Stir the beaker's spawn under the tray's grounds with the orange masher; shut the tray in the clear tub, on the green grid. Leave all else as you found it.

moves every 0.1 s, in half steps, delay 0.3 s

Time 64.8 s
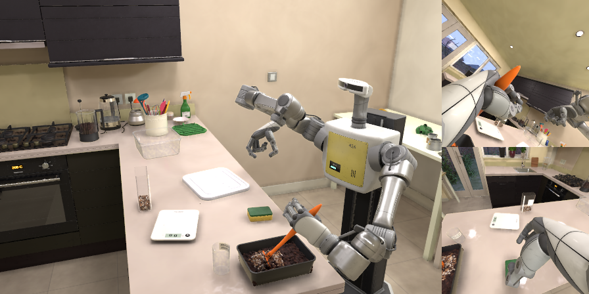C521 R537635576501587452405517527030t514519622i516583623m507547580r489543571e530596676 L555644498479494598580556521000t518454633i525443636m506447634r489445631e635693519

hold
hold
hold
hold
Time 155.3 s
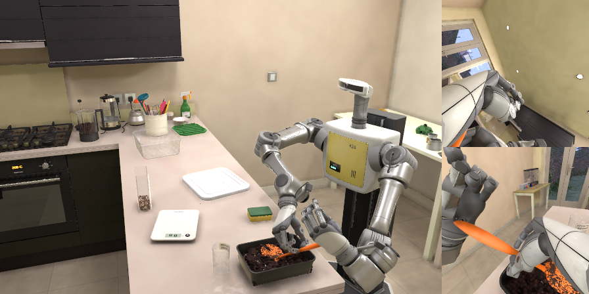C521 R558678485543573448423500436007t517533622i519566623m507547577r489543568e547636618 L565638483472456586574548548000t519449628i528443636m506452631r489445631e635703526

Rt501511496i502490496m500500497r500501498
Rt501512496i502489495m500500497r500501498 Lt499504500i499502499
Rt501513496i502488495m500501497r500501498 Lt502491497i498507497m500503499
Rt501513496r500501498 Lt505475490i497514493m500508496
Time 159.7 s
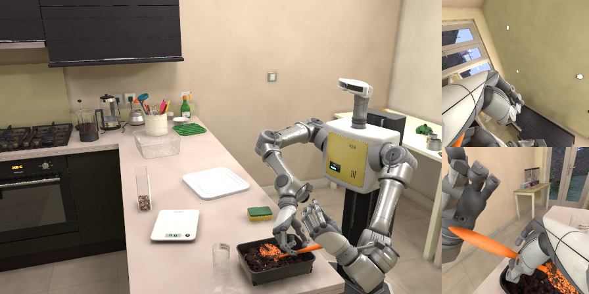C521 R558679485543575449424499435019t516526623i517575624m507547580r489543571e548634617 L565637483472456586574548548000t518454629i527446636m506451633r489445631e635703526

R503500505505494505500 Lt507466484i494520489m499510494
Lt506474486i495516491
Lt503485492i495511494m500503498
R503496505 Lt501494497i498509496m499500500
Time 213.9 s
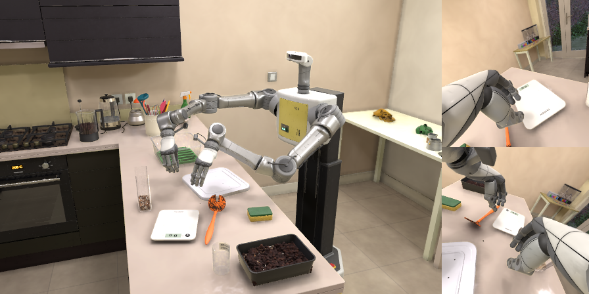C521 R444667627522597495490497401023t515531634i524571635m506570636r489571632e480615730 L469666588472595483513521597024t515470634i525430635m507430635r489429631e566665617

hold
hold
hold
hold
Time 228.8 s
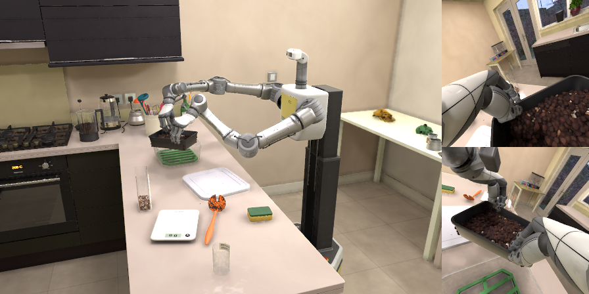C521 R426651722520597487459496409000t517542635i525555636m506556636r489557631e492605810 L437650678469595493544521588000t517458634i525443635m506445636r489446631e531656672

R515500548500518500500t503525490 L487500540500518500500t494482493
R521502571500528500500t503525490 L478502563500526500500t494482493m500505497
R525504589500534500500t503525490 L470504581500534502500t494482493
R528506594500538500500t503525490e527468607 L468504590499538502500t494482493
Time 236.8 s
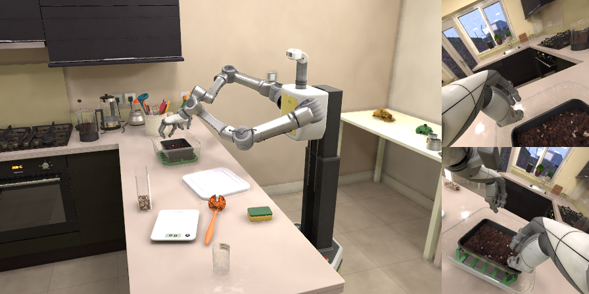C521 R441661771506597477406498465020t516533634i525569635m507569635r489569631e511595866 L419660732473595516591520537021t516468634i525431635m506431635r489430631e526653689

R553458481499530488500t498489500i500511500m500511500r500511500 L599460456514466489500t498511500i500490500m500490500r500489500
R550466476499530488500t499491500i500509500m500509500r500509500 L594466453514466489500t499508500i500492500m500492500r500492500
R545474471499528488500 L585474449514466489500e509504475
R540480468499526488500 L576476449514468489500e509444416
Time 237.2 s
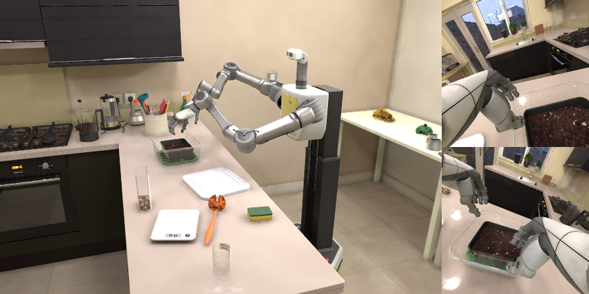C521 R451652769508596475402504483046t513520634i525582636m507582635r489583631e513589866 L437651725473594519582512557048t513481634i525417635m506417636r489416631e528652677

R538482462499526488500 L575482445514468489500e517386364
R539486456501530487500 L580486432514466489500e531366355
R539490450501532485500 L585492424515464486500e543384379
R535496447499532486500 L582496423515464486500e552410399
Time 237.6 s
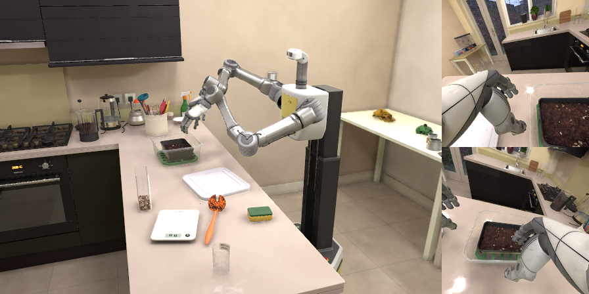C521 R460646764511595471401512503063t512511634i525591636m507591635r489591631e512585862 L453646716474594523567500574064t512489634i525409635m506409635r489409631e530652669

R530504444499530486500 L576502420515464486500e556434415
R525508439499530486500 L569508416515464486500e563446419
R523516431499532486500e473494412 L565514411515462486500e572442421
R519518426499532488500 L562518407516462488500e581434423
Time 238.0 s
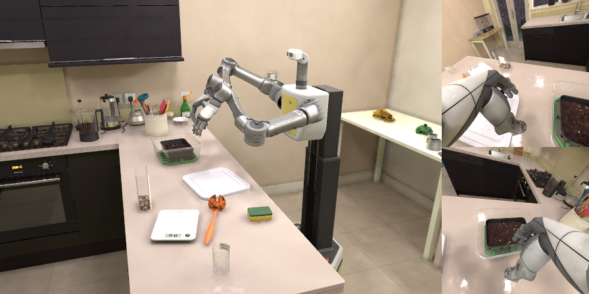C521 R467645754513594468405521525064t512511634i525591636m507591635r489591631e508580851 L469644702474593526546488588064t512489634i525409635m506409635r489409631e538629643

R517524422499532488500 L559522404516464488500e590428427
R512530421499532488500 L557528400516464488500e591432440
R507534418499530488500 L550532400516464488500e588450448
R505536417499528488500 L544536401514466489500
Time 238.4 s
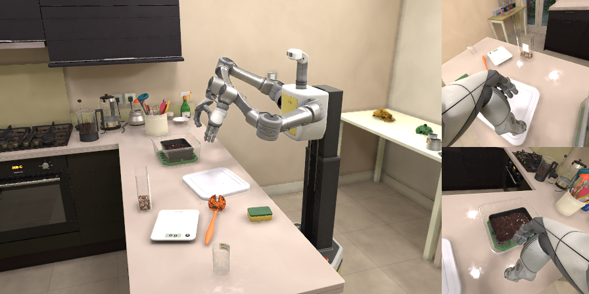C521 R471648740514592464416531545064t512511634i525591636m507591635r489591631e502578834 L482647685474592529521476595064t512489634i525409635m506409635r489409631e553617627

R503540415497528488500 L538540401514468490500
R498544414497528488500 L534542401512468491500
R496546413498528490500 L530546402512468491500
R493548411498526490500 L526548403510470491500
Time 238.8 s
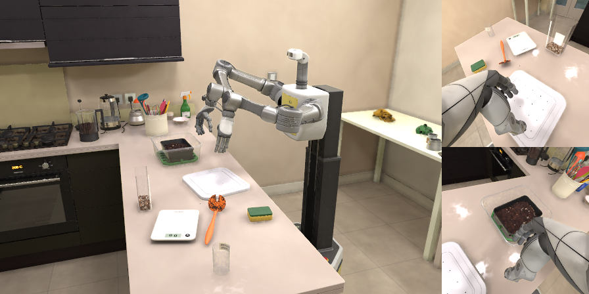C521 R473655723515591461431538561064t512511634i525591636m507591635r489591631e498582814 L492654664473590533495465593064t512489634i525409635m506409635r489409631e572608615

R492548414498526492500e510552393 L525548404510472491500
R490548416498524492500e518550393 L523546406510472491500
R492540432498520492500 L519538424509476494500
R495528454497514495500 L514528447505484497500
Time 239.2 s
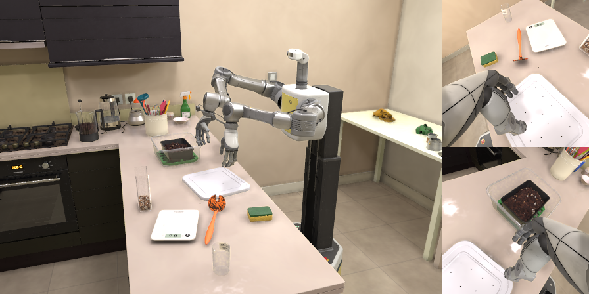C521 R472664704514589457447544573064t512511634i525591636m507591635r489591631e497590793 L498664644471589535472457586064t512489634i525409635m506409635r489409631e585610609

R499514478498508499500 L508514473501492498500
hold
hold
hold
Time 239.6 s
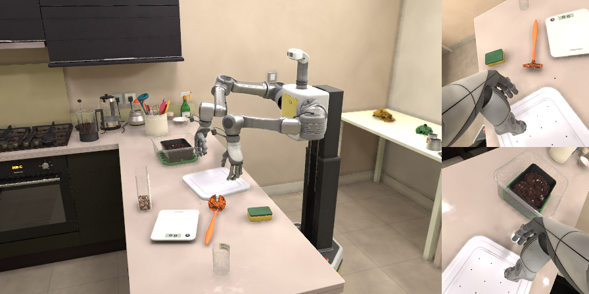C521 R470673689513588455461547579064t512511634i525591636m507591635r489591631e501599775 L502673627469588537457453577064t512489634i525409635m506409635r489409631e592612606

R500498502
hold
hold
L499498504
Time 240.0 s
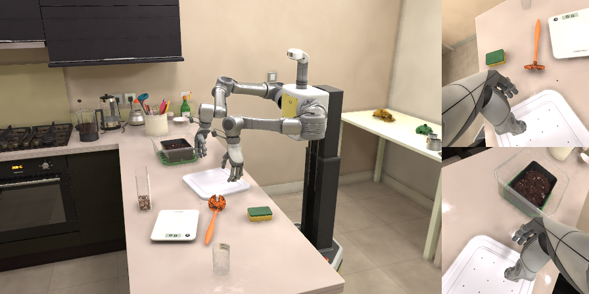C521 R470674688512588454462547580064t512511634i525591636m507591635r489591631e501600774 L502673626469588536456453576064t512489634i525409635m506409635r489409631e592612606

L499496506
hold
hold
hold
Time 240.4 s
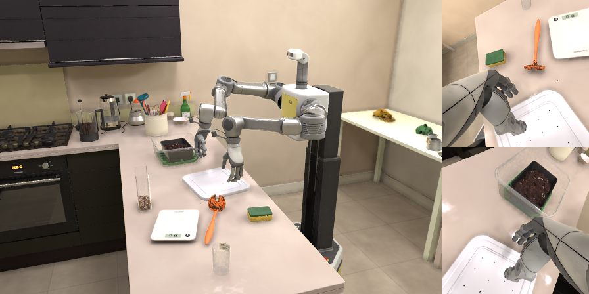C521 R469674688512588454462547580064t512511634i525591636m507591635r489591631e501600774 L502674626469588536456453576064t512489634i525409635m506409635r489409631e592612606

R502518501 L501518504
R502540501 L501542506
R500564502500502500500 L499566506500498500500
R500572502 L499572506e492532500
R502562501 L499562506e492526500
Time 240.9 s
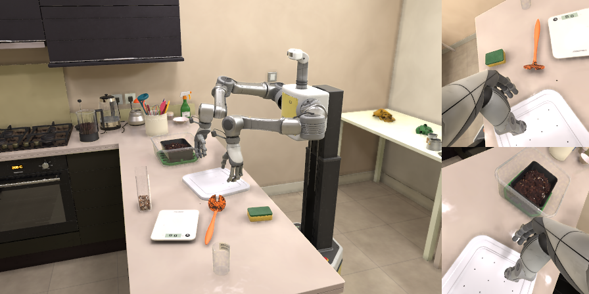C521 R469675688512588454462547579064t512511634i525591636m507591635r489591631e501600774 L501674627469588536456453577064t512489634i525409635m506409635r489409631e592613606

R504542501 L501542506499500502500
R504530501 L501528506
R506524501 L502522508
R507514496 L498514509
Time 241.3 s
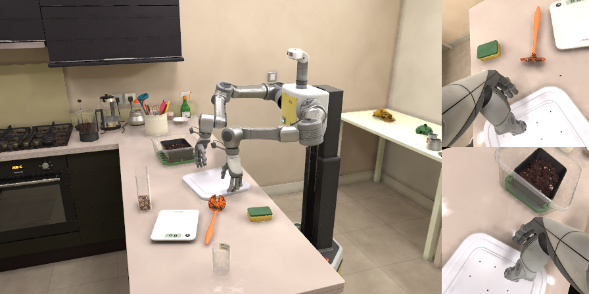C521 R469688688512588454463547580064t512511634i525591636m507591635r489591631e500608772 L501688627469588536455453576064t512489634i525409635m506409635r489409631e590618607

R506504492 L495504512
R508498490 L495498514
R508498492 L495496515
R507498494
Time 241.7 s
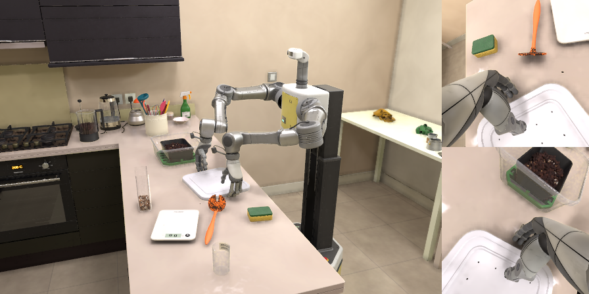C521 R470694687512588454462547580064t512511634i525591636m507591635r489591631e501612771 L501694628468588536456453576064t512489634i525409635m506409635r489409631e590621607

R505498497 L498498509
Rm500498500 Lm500502500
R504498499i499499500r500499501 L499498506
Li500501500m500503499
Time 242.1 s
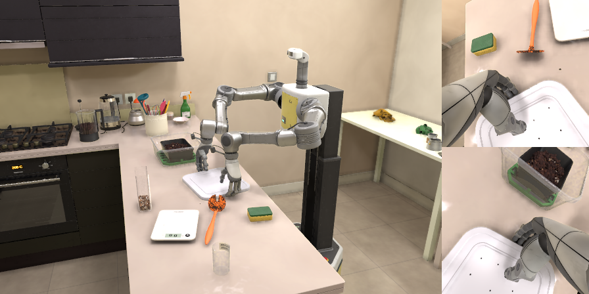C521 R471694685512588454462547580064t512511634i525592635m507593635r489592631e502613769 L500694630468588535455453576065t512489634i525408635m506407636r489408631e588622607

Rm499496500 Lm500504499r500502500
R504496501i500498500r499498500 L499496506i500502500
R504488499r499497500 L499488506m500505500
R504476499m500495500 L500476508r499503500
R506454499i500497500r500497500 L500454508i500502501
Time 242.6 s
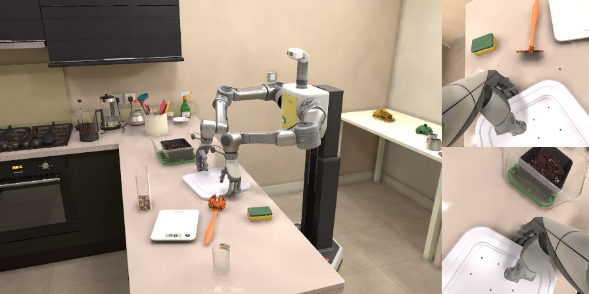C521 R471694685512588454462547580065t512511634i525592635m506593635r489593632e502613769 L499694630469588535455454577066t512489634i525408635m506407635r489407631e588622607

R506432501e505462497 L500432508m500506500
R502414501m500494499 L496414509i500503500e491466504
R495408505r500496499 L489408513i500503500m500507500r500504500e487466505
R477420514m500493499 L470418521i500503500e466476512
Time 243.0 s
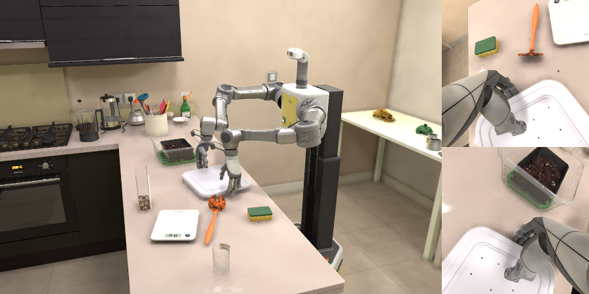C521 R471688684512588454462546580065t512511634i525592635m506593636r488593632e502610769 L499688630469588535455454577066t512489634i525408636m507407635r488407631e588620607

R458438524i500497500r501496500 L450438532e440486523
R438460535500502498500 L426458544502502500500m500507499
R424468543 L412468552r500504500
R419476548498504500500m500493500 L409474557502504501500
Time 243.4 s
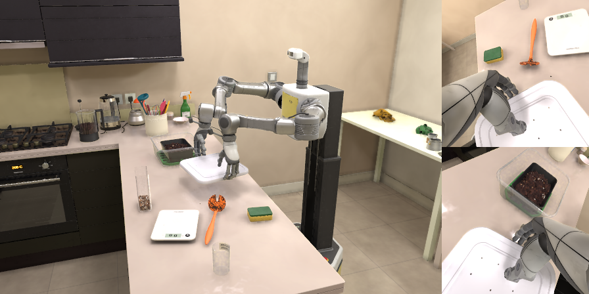C521 R468672687511588454462546580065t512511634i525591635m506592635r488592631e502600771 L496672632468588535455454577065t512489634i525409636m507408636r488408631e586613608

R422478553 L409478560m500507499
R425478557498502500500 L412478564500502502500
R428478560498504500500e495508503 L416478569500502502500i499503499m500508499
R431482564i499497500m500493499r499496500e494508501 L419478573
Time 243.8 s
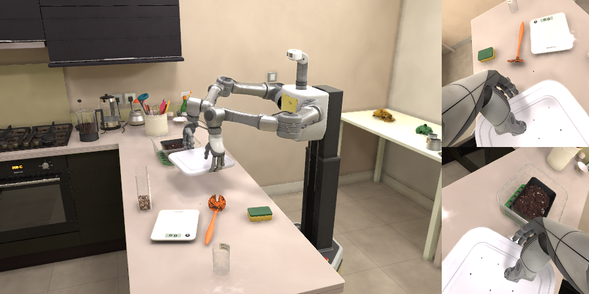C521 R451666696511588455464546581064t512511634i525591635m507592635r489592631e501600775 L479666641470588536456454577065t512489634i525409636m507408635r489408631e570613615

R433482565498504500500m500492499e497512503 L419480575501502504500
R437484570e495518503 L422484578501504504500m499508499
R439484574498504500500e494516501 L427484583
R447486578 L432484588500502502500
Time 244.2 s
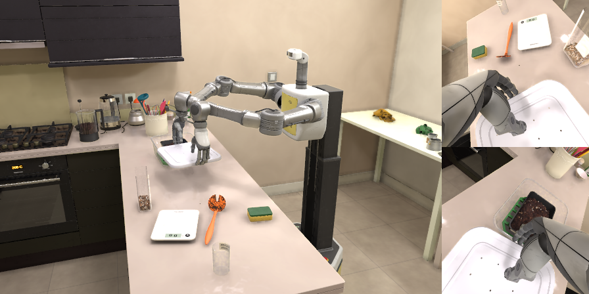C521 R436662708510588454465546582064t512511634i525591635m507592635r489592631e499600778 L462662653471588536457454578064t512489634i525409635m507408635r489408631e553613627

R454488583498504500500m499492499 L440486592500502502500
R461490589 L447488597500504502500i500502501
R466492592498504500500i500498500 L452490600
R473494595 L459494604503504503500
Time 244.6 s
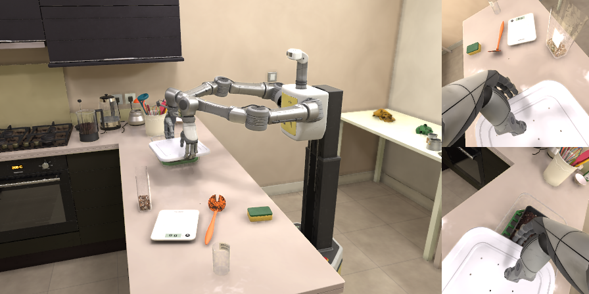C521 R422659724509588454467546582064t512511634i525591635m507592635r488592631e498601783 L448660668472589537459454579064t512489634i524410635m506409635r488408631e539612642

R480496597498504499500r501497499e489500558 L466496607r501503500
R490498597498504499500e491494568 L476498608502504501500
R496498597e495492575 L485498608i501501500
R507502599500502500500r500498500 L493502611500504502500m500508500r500503500
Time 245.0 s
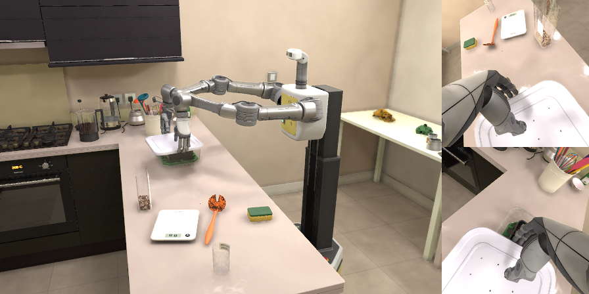C521 R414658743508588454468546583064t512511634i525591635m506591635r488591631e494601795 L438659686472588538461454580064t512489634i524409636m506409635r488409631e528612659

R513504598498504500500 L499504609e482500578
R516508593498504499500m501492500 L504510604503502503500
R515514583i500498500 L506514593502502501500
R512522551r500498501 L505520563502502501500i499502500m500509499
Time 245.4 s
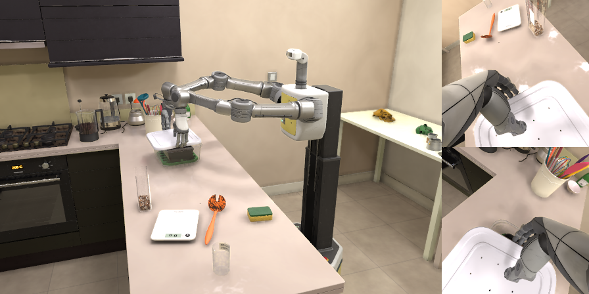C521 R413659764507588454470546584064t512511634i525591635m506591635r489591631e493598813 L435659706473589538463455581065t512489634i525409636m506408636r489408631e523611675

R510526518m500492499 L505526532
R509520496i500498500 L504520509i499502499r499503500
hold
Rm499492499 Lm500509498
